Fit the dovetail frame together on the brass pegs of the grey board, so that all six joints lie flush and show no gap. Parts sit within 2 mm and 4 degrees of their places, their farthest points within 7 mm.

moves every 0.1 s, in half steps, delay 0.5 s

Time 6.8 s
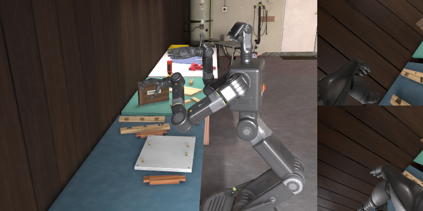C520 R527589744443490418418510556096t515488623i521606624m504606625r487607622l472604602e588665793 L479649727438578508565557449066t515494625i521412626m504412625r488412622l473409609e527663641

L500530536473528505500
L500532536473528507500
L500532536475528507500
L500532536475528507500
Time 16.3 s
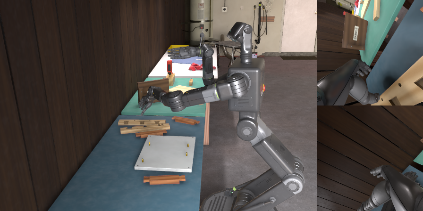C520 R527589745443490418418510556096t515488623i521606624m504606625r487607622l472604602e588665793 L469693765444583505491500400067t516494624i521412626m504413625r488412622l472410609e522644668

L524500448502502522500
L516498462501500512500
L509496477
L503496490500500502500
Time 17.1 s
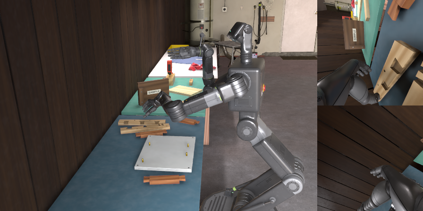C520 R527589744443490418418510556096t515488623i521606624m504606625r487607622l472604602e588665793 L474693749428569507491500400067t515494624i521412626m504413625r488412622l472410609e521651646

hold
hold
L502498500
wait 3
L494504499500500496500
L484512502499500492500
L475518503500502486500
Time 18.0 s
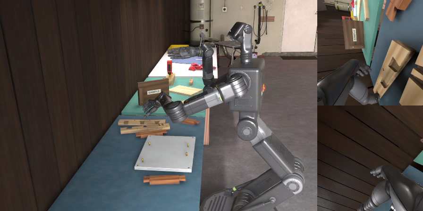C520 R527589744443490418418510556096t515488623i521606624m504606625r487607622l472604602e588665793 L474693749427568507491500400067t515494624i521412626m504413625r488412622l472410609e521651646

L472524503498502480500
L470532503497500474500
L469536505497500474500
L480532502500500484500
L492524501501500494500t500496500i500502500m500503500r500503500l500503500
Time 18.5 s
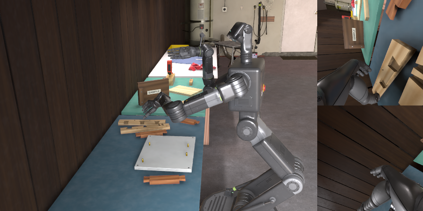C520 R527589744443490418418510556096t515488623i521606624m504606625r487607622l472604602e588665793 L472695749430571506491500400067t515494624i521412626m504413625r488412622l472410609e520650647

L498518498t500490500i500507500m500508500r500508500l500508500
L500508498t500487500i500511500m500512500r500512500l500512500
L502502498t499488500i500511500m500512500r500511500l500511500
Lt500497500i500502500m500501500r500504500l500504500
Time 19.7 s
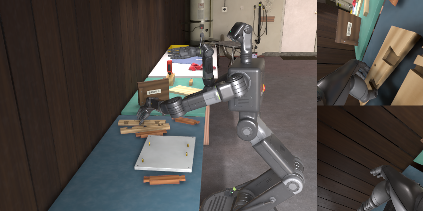C520 R527589744443490418418510556096t515488623i521606624m504606625r487607622l472604602e588665793 L465706750444583505490500400045t515481624i521421626m504420626r488424622l473423609e521648655

L502452498t502470491i499519496m500514497
L511432493t502473493i499517497m500513497
L524420481t501475493m500512497
L542422466t501477494i500516497
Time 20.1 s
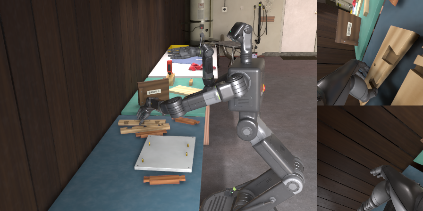C520 R527589745443490418418510556096t515488623i521606624m504606625r487607622l472604602e588665793 L465706750444583505490500400045t516480624i521421626m504421625r488428622l472426609e520648655

L556436452m500511498
L564450447t501475494
L562462448t502473493i499517497m500512497
L553472458t502472492
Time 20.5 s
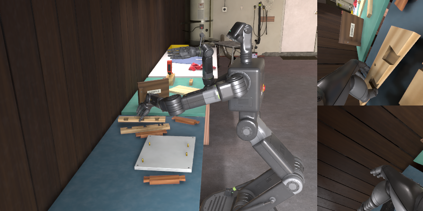C520 R527589745443490418418510556096t515488623i521606624m504606625r487607622l472604602e588665793 L466696750444583505490500400045t516481624i521421625m504421626r488428622l472426609e518642650

L537482470
L522488482t502471492
Lt501470492i500518497
hold
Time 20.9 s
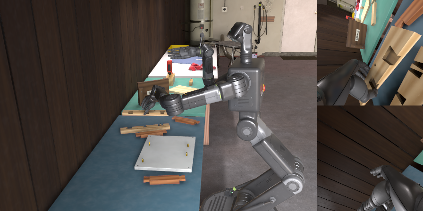C520 R527589744443490418418510556096t515488623i521606624m504606625r487607622l472604602e588665793 L478684740444583506490500400045t516482624i521421625m504421626r488428622l472427609e517639636

hold
B499503502
B497512508
L502496496 B493525515
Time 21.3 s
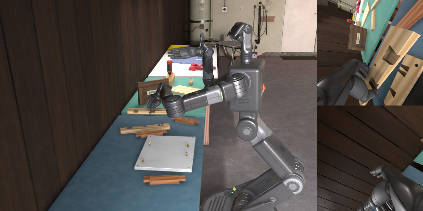C520 R527589744443490418418510556096t515488623i521606624m504606625r487607622l472604602e588665793 L484680734444583506490500400045t516482624i521421625m504421625r488428622l472427609e517638631

Lt501472492i499517497 B490538523
B487548529
B485553533
B484556534
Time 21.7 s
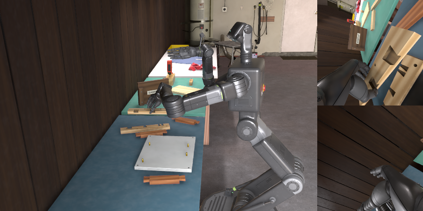C520 R527589744443490418418511556096t515488623i521606624m504606625r487607622l472604602e587665791 L484681733444583505491500400045t516482624i521421625m504421625r488428622l472427609e518638628

B484554533
B485550531
B488541526
B492532520
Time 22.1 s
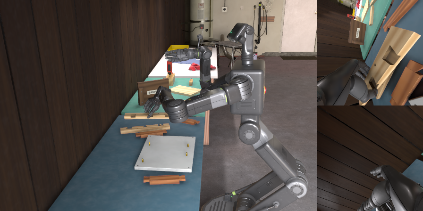C520 R521589717450490414414510549096t515488623i521606624m504606625r487607622l472604602e576665767 L479680704444583501498500400045t516482624i520421625m503421625r488428622l472427609e522638598

B495521513
hold
hold
hold
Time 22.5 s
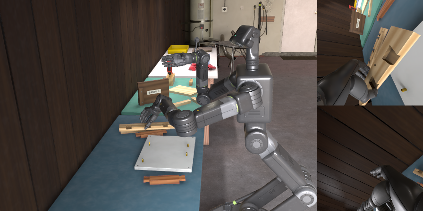C520 R518589682459490409409510540096t515488623i521606624m504606625r487607622l472604602e568665740 L478680665444583496508500400045t516482624i520421625m503421625r488428622l472427609e529638567

hold
hold
hold
hold
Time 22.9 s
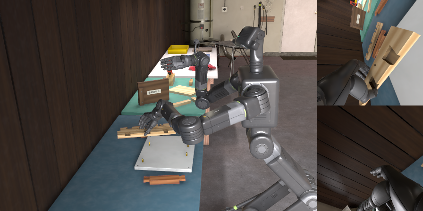C520 R517589671461490408408510538096t515488623i521606624m504606625r487607622l472604602e567666734 L478680653444583494511500401045t516482624i520421625m503421625r488428622l472427609e531638560

hold
Lt500472492m501512497
hold
hold
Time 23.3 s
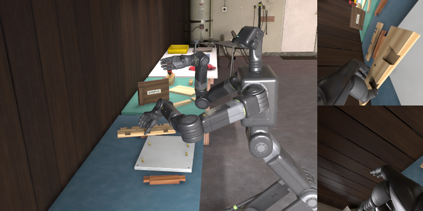C520 R517589673461490408408510538096t515488623i521606624m504606625r487607622l472604602e566665733 L478680654444583494511500401045t516482624i520421625m503421625r488428622l472427609e531638560

L510498497500502500500
L525500495500504500500
L539502490500512500500
L546504487500524500500
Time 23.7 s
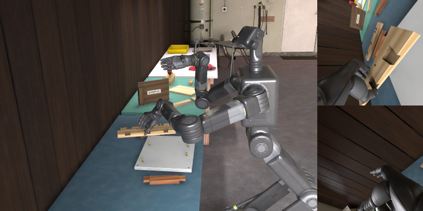C520 R517589673461490408408510538096t515488623i521606624m504606625r487607622l472604602e566665733 L478680654444583494511500401045t515482624i520421625m504421625r488428622l472427609e531638560

L544504487500532498500
L540504488500536498500
L535502490500538498500
L531502489500540498500
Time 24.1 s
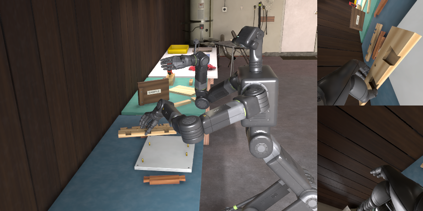C520 R517589673461490408408510538096t515488623i521606624m504606625r487607622l472604602e566665733 L481681654444583495509500400045t515482624i520421625m504421625r488428622l472427609e533639557

L531500489500540498500
L531502489500538500500
L531502491500538500500
L531502491498538498500
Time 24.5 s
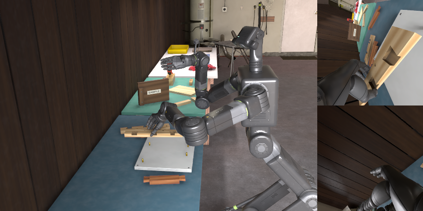C520 R517589673461490408408510538096t515488623i521606624m504606625r487607622l472604602e566665733 L489682652445583508486500401045t515482624i520421625m504421625r488428622l472427609e535637550

L531502491498538498500
L531502491500538500500
L531502491500538500500
L531502491498538500500e497504508
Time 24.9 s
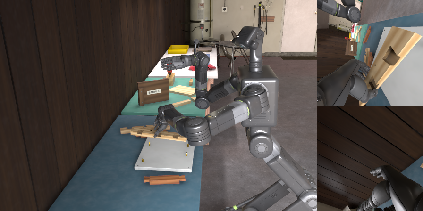C520 R517589673461490408408510538096t515488623i521606624m504606625r487607622l472604602e566665733 L496683650450583523458500409045t515482624i520421625m504421625r488428622l472427609e537636546

L531502493498540498500e495504511
L529502493498540500500e495504511
L529504493498538500500
L531502493498538500500
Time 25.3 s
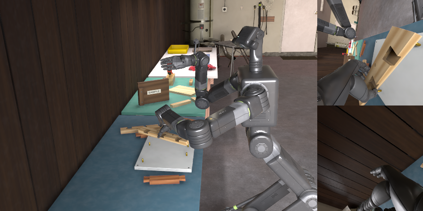C520 R517589673461490408408510538096t515488623i521606624m504606625r487607622l472604602e566665733 L502684648458584536435500424045t515482624i520421625m504421625r488428622l472427609e538639546

L531502493498538498500
L529502491498538500500
L529502493500538500500
L529504493500538500500
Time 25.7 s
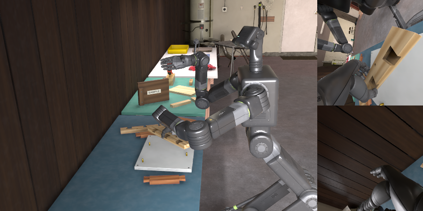C520 R517589673461490408408510538096t515488623i521606624m504606625r487607622l472604602e567665733 L509685647471584545416500445045t515482624i521421625m504421625r488428622l472427609e537640548

L531504493498538500500e488498521
L531506493498538500500e487496523
L533508492498536500500e490500521
L541514492498536500500e494504519
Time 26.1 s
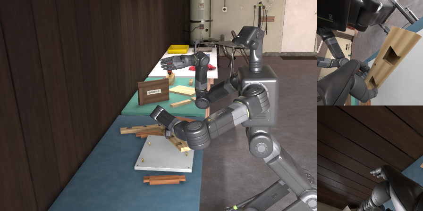C520 R517589673461490408408510538096t515488623i521606624m504606625r487607622l472604602e567665733 L515686646484585550404500471045t515482624i521421625m504421625r488428622l472427609e536641552

L543522493498530500500t502471492i500517497
L537528492498518500500
L525526495500508500500
L512518497500502500500
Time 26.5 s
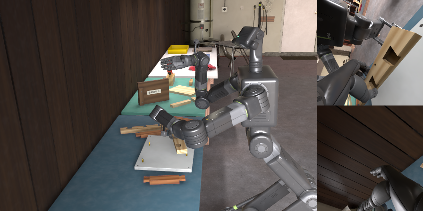C520 R517589673461490408408510538096t515488623i521606624m504606625r487607622l472604602e566665733 L522688644499585553400500498045t515482624i521421625m504421625r488428622l472427609e534641556

L504508498
hold
hold
hold
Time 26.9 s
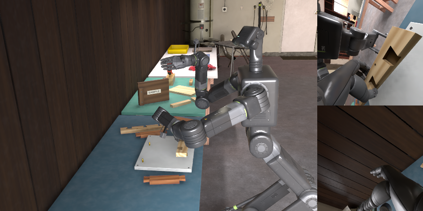C520 R517589673461490408408510538096t515488623i521606624m504606625r487607622l472604602e567665733 L530693643508586551401500516045t515482624i521421625m504421625r488428622l472427609e534644557

hold
hold
hold
L498498498506498501500
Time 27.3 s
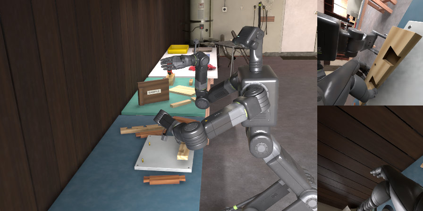C520 R517589673461490408408510538096t515488623i521606624m504606625r487607622l472604602e567665733 L531695642509586551401500517045t515482624i521421625m504421625r488428622l472427609e535645557

L494500497510498499500
L496502498
L498506498
L502506500t503471492
L502508500
L502510500
L502512500
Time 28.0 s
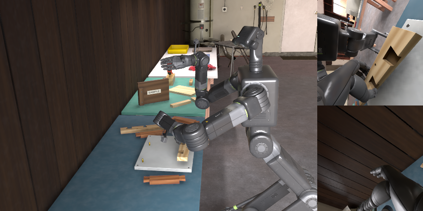C520 R517589673461490408408510538096t515488623i521606624m504606625r487607622l472604602e567665733 L530695642509583555401500516045t515482624i521421625m504421625r488428622l472427609e536646556

L502514500
L502516498
L502514498
L502512500
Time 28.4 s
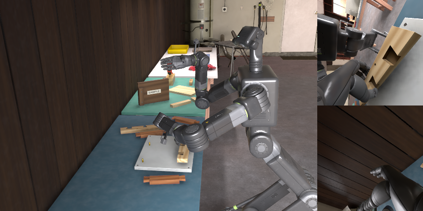C520 R517589673461490408408510538096t515488623i521606624m504606625r487607622l472604602e567665733 L530698642509583555401500516045t516482624i521421625m504421625r488428622l472427609e536647556

L502512500
L502510500
L502510500500498500500
hold
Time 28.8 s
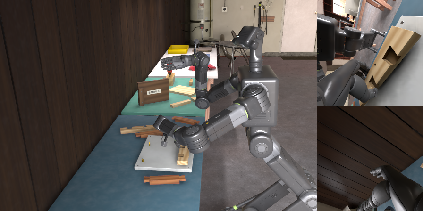C520 R517589673461490408408510538096t515488623i521606624m504606625r487607622l472604602e567665733 L530701642509583555401500516045t516482624i521421625m504421625r488428622l472427609e536648556

L502508500
hold
hold
L502504500t502485497i500509499m500507499
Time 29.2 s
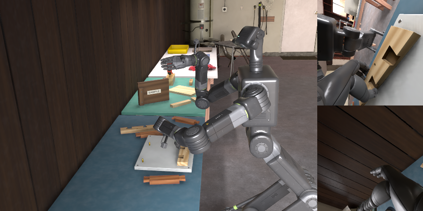C520 R517589673461490408408510538096t515488623i521606624m504606625r487607622l472604602e567665733 L530702642508583555401500515045t515481624i521421625m504421625r488428622l472427609e537649556

L502500500t500501500i500501500m500501500
L502498500i500499500m500499500r500499500l500499500
L500496500t500501500i500498500m500498500r500498500l500498500e496492502
Lt500501500i500498500m500498500r500497500l500497500
L502496500t500502500i500497500m500497500r500496500l500496500
Lt500509500i500492500m500492500r500488500l500488500
Lt501508500i500494500m500494500
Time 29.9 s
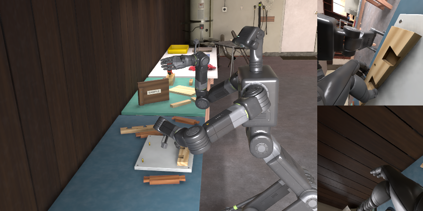C520 R517589673461490408408510538096t515488623i521606624m504606625r487607622l472604602e567666733 L530702642508583555401500515049t514484624i521420625m504420625r488428622l472426609e537649556

Lt501505500i500498500m500498500
Li500502500m500502500
hold
R500504504t500505501i500495501m500494500r500495500l500496502 L502494500
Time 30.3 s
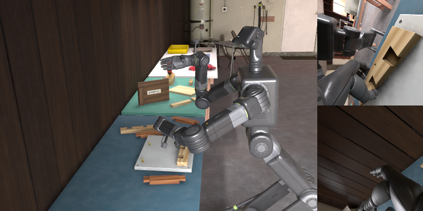C520 R517589673461490408408510538096t515488623i521606624m504606625r487607622l472604602e567665733 L530702642508583555401500515056t514487624i521416625m504416625r488422622l472420610e536648556

R497516512502500500500t500511501i500489501m500489500r500489500l500492504 L500488498
R491536523508498503500t500511501i500488501m500488500r500488500l500492504 L499472494
R486554535517498506500t500512500i500488500m500488500r500488500 L498448486
R482560540525496509500t500506501i500498500m500499500r500494500l501495502 L491432475500494500500
R482556536531494511500t501521500i500491500m500495500r500495500l501494502 L480430464502484500500
